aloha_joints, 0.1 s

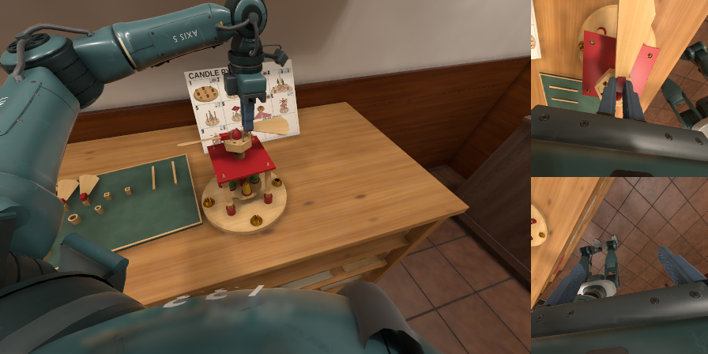R joints -16 142 43 83 -40 107 -151, 387 -286 534, 0 0 -100, 0 -100 0, 110. L joints 98 44 -87 88 -83 102 -2, 500 245 278, -5 2 -100, -72 -69 2, 11. Torso joints 447. Base. Head 23 46. Camera 104 31 556, 64 27 -72, 39 -92 0
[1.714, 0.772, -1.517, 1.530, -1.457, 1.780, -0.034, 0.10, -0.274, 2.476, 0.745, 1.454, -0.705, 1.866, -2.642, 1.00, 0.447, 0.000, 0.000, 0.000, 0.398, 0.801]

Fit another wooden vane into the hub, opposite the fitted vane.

[1.713, 0.774, -1.517, 1.532, -1.458, 1.779, -0.034, 0.05, -0.274, 2.476, 0.745, 1.454, -0.705, 1.866, -2.642, 1.00, 0.447, 0.000, 0.000, 0.000, 0.396, 0.799]
